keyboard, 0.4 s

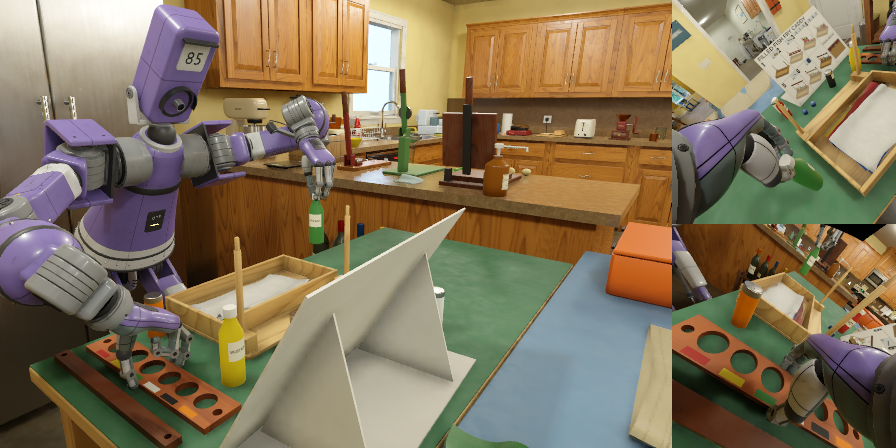R -285 408 622, 1 100 2, 61 -3 79, 58, tips 15 10 125, 23 83 125, 6 83 125, -10 42 56. L -48 214 1094, 0 100 1, -60 -1 80, 12, tips 15 -33 124, 24 -61 125, 6 -60 125, -10 -43 56. Base. Camera 424, 0 26 97, 100 -1 0

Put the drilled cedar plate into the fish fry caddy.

R> r12 x15 L> x12
